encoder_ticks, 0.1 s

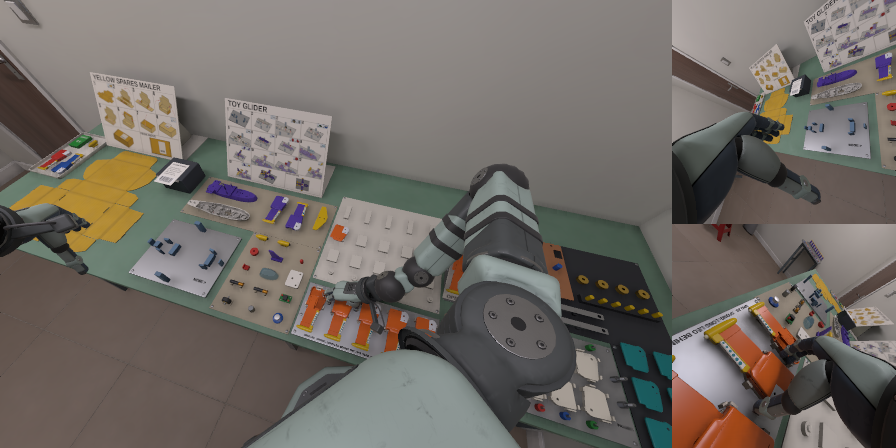R joints 84 59 25 129 -22 32 -112, 302 -176 31, 0 5 -100, 76 64 4, 65, tips 13 0 105, 20 78 105, 5 79 105, -8 34 55. L joints 158 28 28 113 38 -9 -16, 520 213 389, 0 0 -100, -100 0 0, 81, tips 13 10 103, 18 -89 104, 3 -89 105, -11 -90 102. Torso joints 829. Base. Head -31 54. Camera 116 -39 749, 50 -30 -81, -52 -85 0
3000,2715,2332,3515,1794,2412,777,65,13,0,105,20,78,105,5,79,105,-8,34,55,3843,2366,2363,3337,2483,1945,1868,81,13,10,103,18,-89,104,3,-89,105,-11,-90,102,829,0,0,2048,1690,2666

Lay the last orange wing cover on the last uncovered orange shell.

3024,2726,2326,3533,1810,2417,781,66,13,0,105,20,78,105,5,79,105,-8,34,55,3843,2366,2363,3337,2483,1945,1868,81,13,10,103,18,-89,104,3,-89,105,-11,-90,102,829,0,0,2048,1691,2666
